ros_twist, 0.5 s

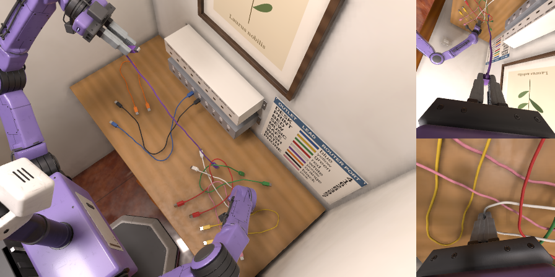R 550 -204 16, 10 2 -99, -18 98 0, 4. L 463 227 614, 35 -73 -59, 90 44 0, 14. Base. Camera 290 -302 1220, 26 31 -91, 78 -63 1

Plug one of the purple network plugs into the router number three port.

right_twist: {linear: {x: 0.000, y: 0.000, z: 0.000}, angular: {x: 0.00, y: 0.00, z: 0.00}}
right_gripper: {position: 0.000}
left_twist: {linear: {x: -0.017, y: 0.096, z: 0.109}, angular: {x: -0.08, y: -0.06, z: 0.52}}
left_gripper: {position: 0.000}
cmd_vel: {linear: {x: 0.000, y: 0.000}, angular: {z: 0.000}}
